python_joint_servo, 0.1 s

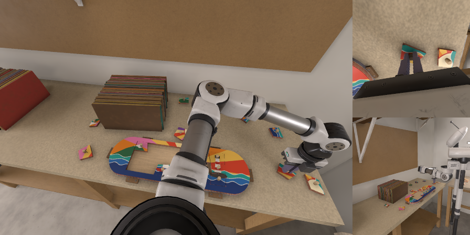R joints 22 96 100 98 86 79 -100, 417 -493 26, 0 -1 -100, -33 -94 0, 10. Torso joints 685. Base. Head -10 47. Camera 248 -14 596, 67 -12 -73, -17 -98 0
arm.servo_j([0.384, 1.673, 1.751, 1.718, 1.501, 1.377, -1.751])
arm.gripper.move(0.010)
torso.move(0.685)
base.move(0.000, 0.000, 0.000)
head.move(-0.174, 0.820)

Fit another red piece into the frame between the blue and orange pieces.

arm.servo_j([0.383, 1.678, 1.745, 1.719, 1.496, 1.381, -1.751])
arm.gripper.move(0.000)
head.move(-0.172, 0.820)
